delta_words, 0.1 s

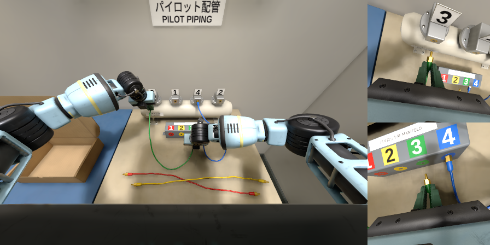R 49 562 370, -7 91 40, 100 7 1, 12. L -179 427 504, 10 91 41, 99 -11 0, 12. Base. Head 0 47. Camera 611, 0 73 68, 100 0 0

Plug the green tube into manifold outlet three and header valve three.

R left 1 away 7 close 11 L away 7 close 12
